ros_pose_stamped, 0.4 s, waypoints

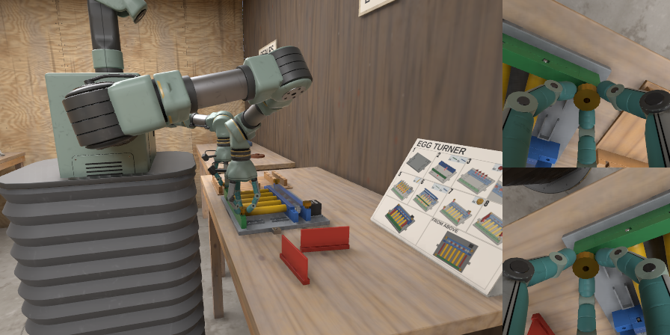R 343 77 72, 0 0 -100, 80 60 0, 24, tips 0 -21 147, 17 9 147, -16 10 148. L 341 387 72, 1 -1 -100, -82 57 -1, 23, tips 0 21 147, 17 -10 147, -16 -8 148. Base. Camera 171 -808 387, 22 95 -21, 97 -23 -2
right_pose: {position: {x: 0.3429, y: 0.0767, z: 0.0719}, orientation: {x: 0.446, y: 0.895, z: -0.001, w: 0.001}}
right_gripper: {position: 0.0236}
right_thumb: {thumb_x: 0.0000, thumb_y: -0.0206, thumb_z: 0.1473}
right_index: {index_x: 0.0174, index_y: 0.0094, index_z: 0.1473}
right_middle: {middle_x: -0.0161, middle_y: 0.0101, middle_z: 0.1479}
left_pose: {position: {x: 0.3408, y: 0.3865, z: 0.0716}, orientation: {x: -0.463, y: 0.886, z: -0.005, w: 0.001}}
left_gripper: {position: 0.0234}
left_thumb: {thumb_x: 0.0000, thumb_y: 0.0213, thumb_z: 0.1470}
left_index: {index_x: 0.0168, index_y: -0.0103, index_z: 0.1474}
left_middle: {middle_x: -0.0160, middle_y: -0.0084, middle_z: 0.1477}
base: {forward: 0.0000, left: 0.0000, turn_left: 0.000}

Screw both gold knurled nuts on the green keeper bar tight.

right_pose: {position: {x: 0.3427, y: 0.0765, z: 0.0715}, orientation: {x: 0.817, y: 0.577, z: 0.001, w: -0.001}}
right_gripper: {position: 0.0060}
right_thumb: {thumb_x: 0.0000, thumb_y: -0.0059, thumb_z: 0.1408}
right_index: {index_x: 0.0012, index_y: 0.0013, index_z: 0.1386}
right_middle: {middle_x: -0.0016, middle_y: 0.0006, middle_z: 0.1382}
left_pose: {position: {x: 0.3403, y: 0.3870, z: 0.0711}, orientation: {x: 0.012, y: 1.000, z: -0.005, w: -0.003}}
left_gripper: {position: 0.0059}
left_thumb: {thumb_x: 0.0000, thumb_y: 0.0052, thumb_z: 0.1411}
left_index: {index_x: 0.0016, index_y: -0.0007, index_z: 0.1384}
left_middle: {middle_x: -0.0013, middle_y: -0.0007, middle_z: 0.1388}
base: {forward: 0.0000, left: -0.0001, turn_left: 0.000}
